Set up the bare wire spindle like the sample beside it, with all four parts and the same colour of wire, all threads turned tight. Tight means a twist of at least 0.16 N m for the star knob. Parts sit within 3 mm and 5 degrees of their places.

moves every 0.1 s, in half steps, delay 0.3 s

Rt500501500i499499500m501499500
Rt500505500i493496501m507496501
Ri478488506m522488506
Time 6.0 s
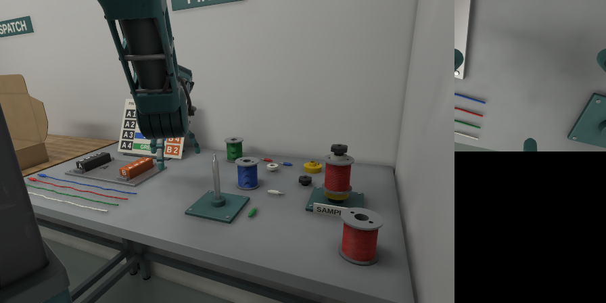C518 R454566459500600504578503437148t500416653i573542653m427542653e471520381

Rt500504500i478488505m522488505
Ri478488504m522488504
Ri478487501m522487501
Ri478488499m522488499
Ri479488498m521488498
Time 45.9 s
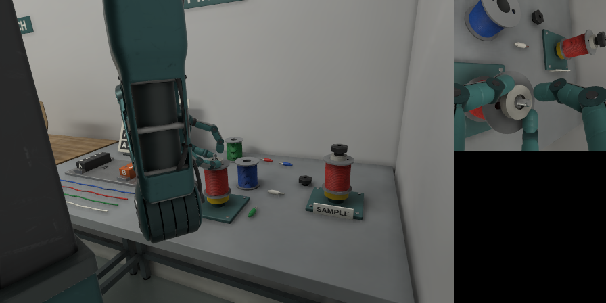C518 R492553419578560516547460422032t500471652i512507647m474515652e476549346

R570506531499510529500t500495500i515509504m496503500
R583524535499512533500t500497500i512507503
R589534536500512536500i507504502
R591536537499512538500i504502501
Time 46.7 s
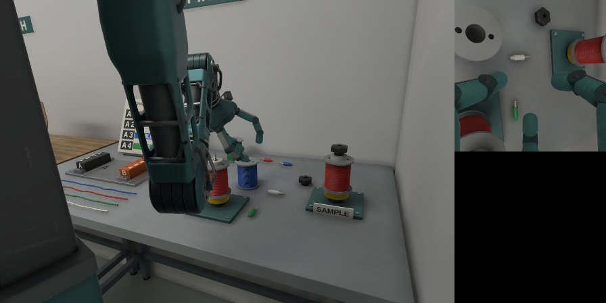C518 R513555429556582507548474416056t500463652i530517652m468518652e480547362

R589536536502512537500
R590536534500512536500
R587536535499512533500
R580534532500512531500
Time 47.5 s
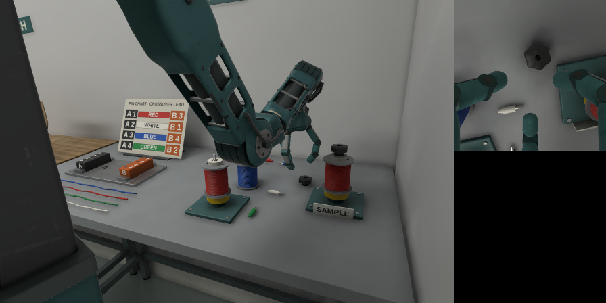C518 R549571444508600500539496408057t500463652i532518652m468518652e509533381

hold
hold
hold
hold
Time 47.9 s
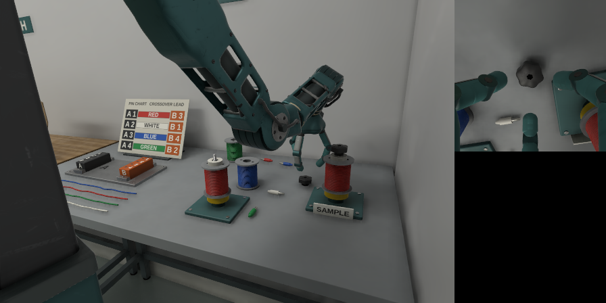C518 R554573446500600499537499407057t500463652i532518652m468518652e515528384

R501520503502500501500
R501538503
R502546501
R502542501
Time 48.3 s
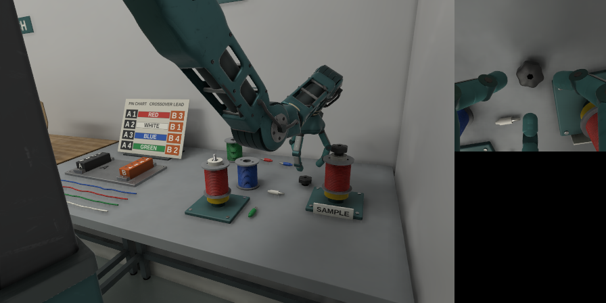C518 R554573446500600500537499407057t500463652i532518652m468518652e515529384

R500538500
R500534500
R500520500
hold
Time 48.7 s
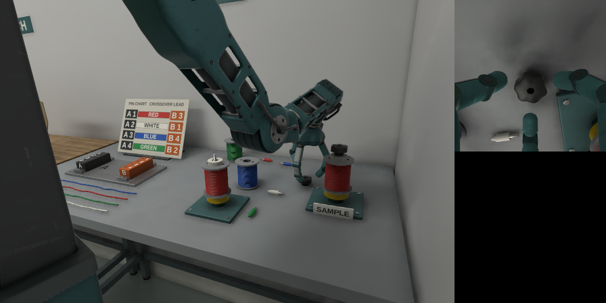C518 R554583446500600500537500407057t500463652i532518652m468518652e515529383

hold
Rt500502500i498499500m502499500
Rt500508500i494496500m507496500
Rt500511500i490494500m510494500
Rt500511500i490494500m510494500
Rt500504500i496498500m504498500
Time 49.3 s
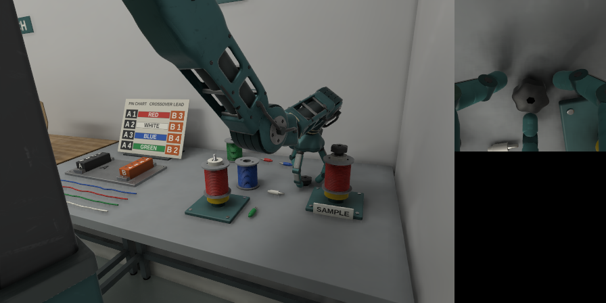C518 R554586446500600500537500407056t500464652i532518652m468518652e514530383

Rt500504499i496497498m505497498
Rt500507497i491495496m510494495
Rt500510496i487492494m514492493
R500496500m513493494
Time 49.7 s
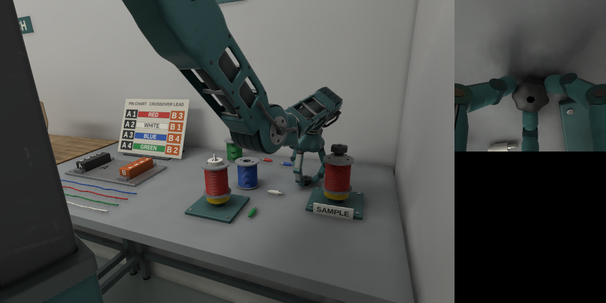C518 R554586446500600500537500407036t500474652i523513652m477513653e514530383

R500480500m512493495
R499456502
R496428507500494500500
R492406512500488500500i489493495
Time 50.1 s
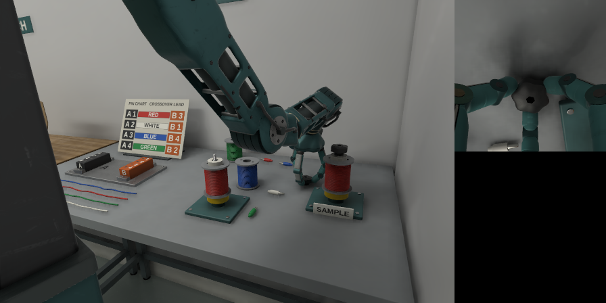C518 R554585446500600500537500407033t500476652i522512651m479512651e514530383

R489392517500482500500
R485390521500476500500
R479392532499470502500
R473402540499466502500
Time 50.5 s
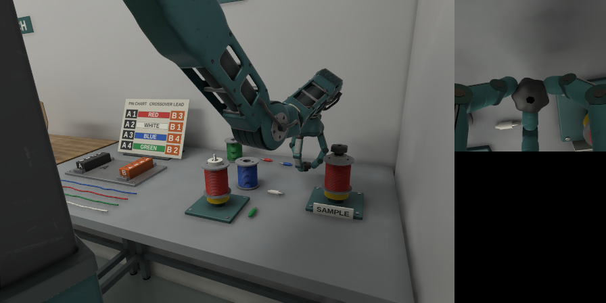C518 R554572447500600501541500409033t500476652i522512651m479512652e516528385

R468422551499464502500
R462444557500462500500
R460464561500462500500
R462480557500464500500
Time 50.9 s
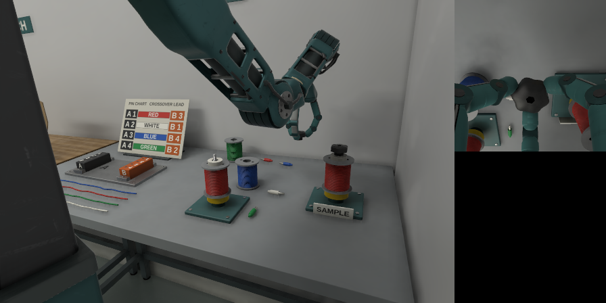C518 R550550453500600501558500419033t500476652i522512651m479512652e520519393

R468492545500472500500
R477498533500480500500
R489500517500490500500
R497498505
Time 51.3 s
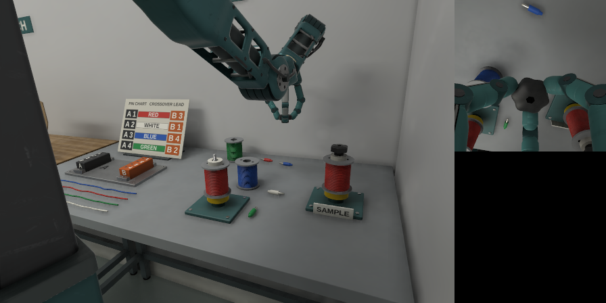C518 R542542465500600500578500437033t500476652i522512651m479512652e519507404

R501500498502500501500
hold
hold
B499500500
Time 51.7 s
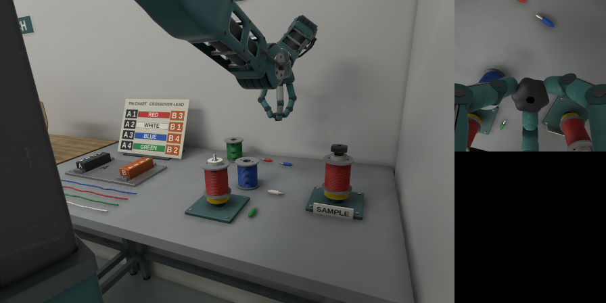C518 R539541470500600500583500445033t500476652i522512651m479512652e518503408

B494500500
B483500500
B469500500
B457500500
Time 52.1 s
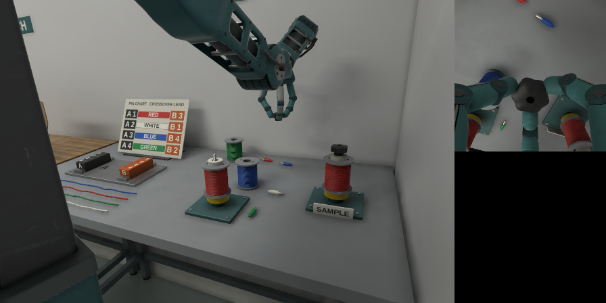C518 R539542470500600501583501445033t500476652i522512651m479512652e518504407

B447500501
B440500501
R498498499 B435500501
B433500500
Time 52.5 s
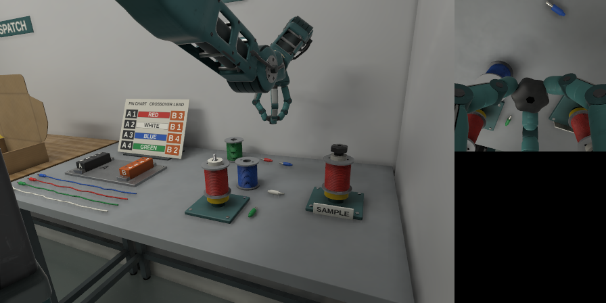C518 R529542460499600500583501445033t500476652i522512651m479512652e507503395

B433500500
B436500500
B441500501
B449500501
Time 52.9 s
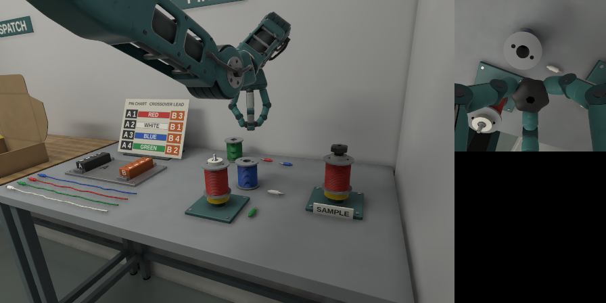C518 R513542443500600501584501445033t500476652i522512651m479512652e493503380

B460500501
B472500500
B485500500
hold
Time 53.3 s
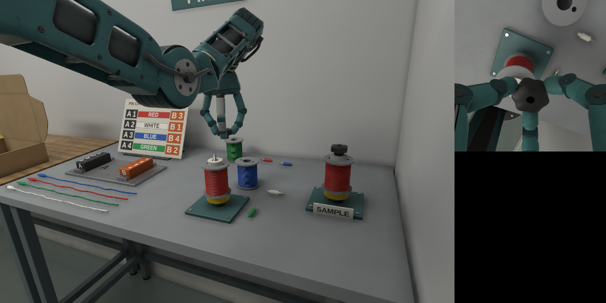C518 R493541423500600501584501445033t500476652i522512651m479512652e473504359

hold
hold
hold
hold
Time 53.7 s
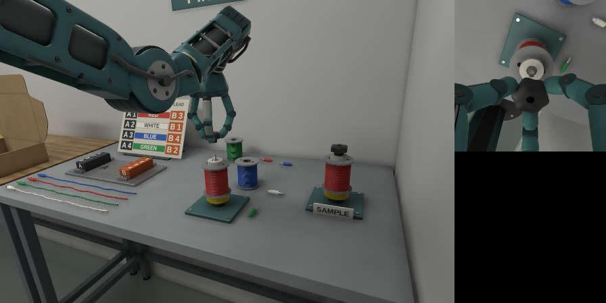C518 R490541419500600501584501445033t500476652i522512651m479512652e470504357

hold
hold
Rt500509496i489492495m511493495
Ri489492495
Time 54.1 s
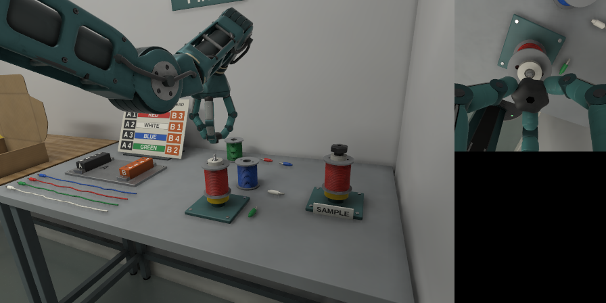C518 R490542419500600501584501445033t500476652i522512651m479512652e470503357

Ri489492495
R498502499i489492495
R498514499i489492495
R498528499i489492495
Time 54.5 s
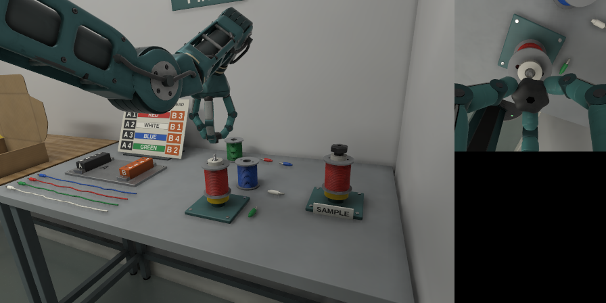C518 R490542419500600501584501445033t500476651i522512651m479512652e470503357

R500532500i489492495
R500528500498500499500i489492495
R500524500i489492495
R498520499i489492495
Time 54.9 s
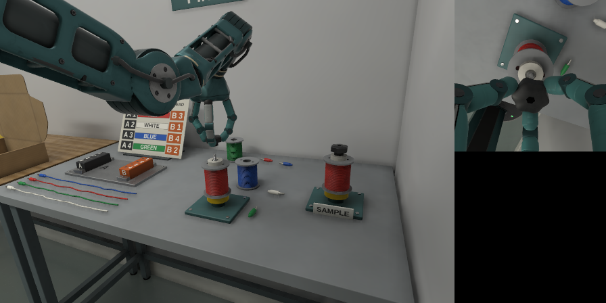C518 R490545419500600500584501445033t500476651i522512651m479512652e470505356

R498516499i489492495
R500514500i489492495
R500510500i489492495
R500504500500508500500i489492495
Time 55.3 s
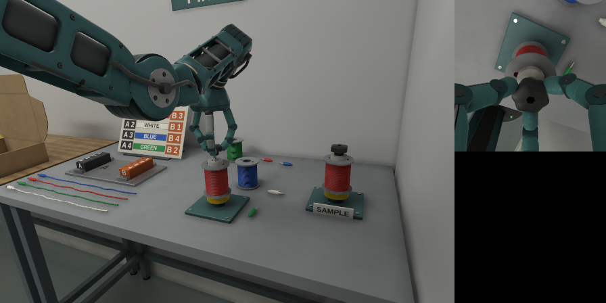C518 R490550419500600500584500445033t500476651i522512651m479512652e469506356

R500500500500546500500i489492495
R500502500500586500500i489492495
R500502500500608500500i489492495
R500500500500614500500i489492495
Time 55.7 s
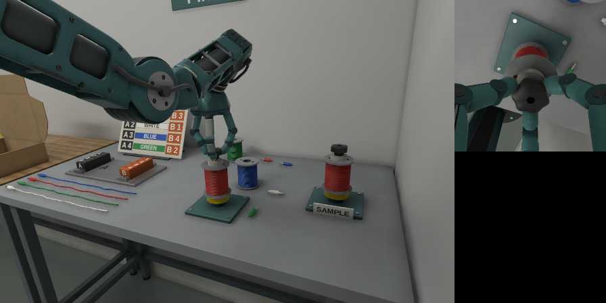C518 R490552419500600500583500444033t500476651i522512651m479512652e469507355

R500502500500614500500i489492495m511493496
R498502499501606498500i489492495
R498500499501570498500i489492495
Ri489492495m511493495
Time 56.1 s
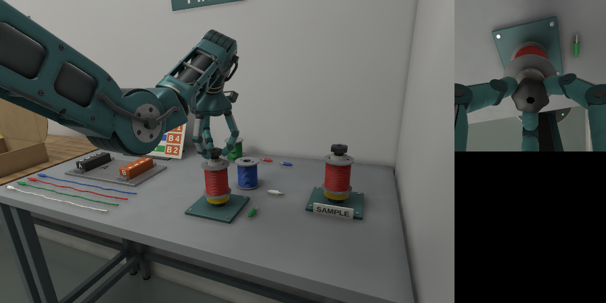C518 R490552419500600499528499404033t500476651i522512651m479512652e463518350

R500500500500504500500i489492495m511493495
Ri489492495
Rt500507498i492494497m508495497
R504500502t500502499i497498499m503498499
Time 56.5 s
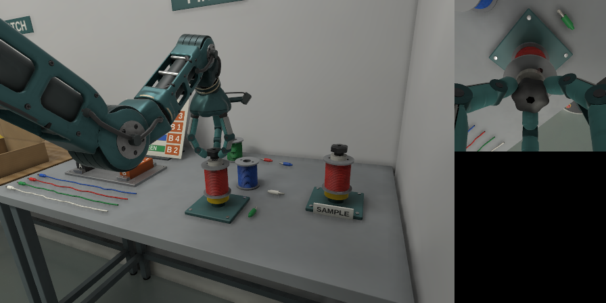C518 R490552419500600500477500403033t500476651i522512651m479512652e458522349

R508500502t500499500i501500500m499500500
R516500504
R521500506t500498500i502501500m499501500
R526500506t500497500i503502500m500500499
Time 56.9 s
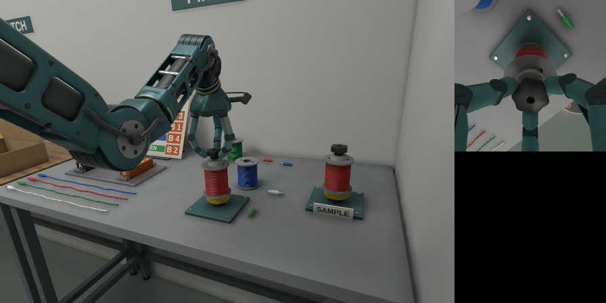C518 R490552419500600500477500403034t500475651i522513652m478513652e458521349

R529500508t500494500i506503500m499501499
R531502509t500488500i510506500m496502498
R534502508t500483501i514508501m494503498
R534500508t500480501i517510501m492504497
